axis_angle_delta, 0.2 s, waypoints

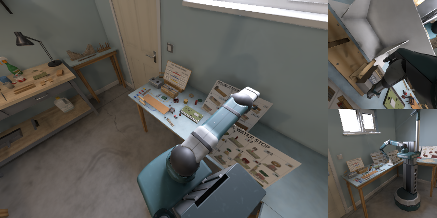R 125 -540 124, 20 4 -98, -38 92 -4, 71, tips 15 -13 123, 15 103 125, 6 44 74. Base. Camera 4 132 858, 53 -34 -78, -54 -84 0

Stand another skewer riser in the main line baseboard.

position: 2.6 -0.2 1.0; rotation: -0.24 -0.48 0.85 9.4; gripper: 7.1; thumb: 0.0 0.0 0.0; index: 0.0 0.3 -0.1; middle: 0.0 0.0 0.0
base: 0.0 0.0 0.0
